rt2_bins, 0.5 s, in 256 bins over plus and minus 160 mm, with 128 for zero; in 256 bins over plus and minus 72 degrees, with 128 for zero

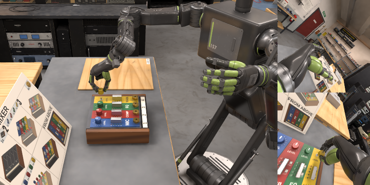R 573 -208 130, 0 0 -100, 77 -64 0, 16, tips 15 31 124, 24 62 125, 6 62 125, -10 43 56, -22 42 51. L 469 256 419, 63 -77 9, -76 -64 -13, 96, tips 15 12 123, 21 -106 124, 4 -106 125, -13 -107 122, -28 -104 102. Base. Camera 1007 710 782, -47 -69 -55, -83 56 2

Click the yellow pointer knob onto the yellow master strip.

0 129 127 128 128 128 128 251 128 128 128 128 128 128 128 128 128 128 128 128 128 128 128 128 128 128 128 128 128 0 128 128 128 128 128 128 128 128 128 128 128 128 128 128 128 128 128 128
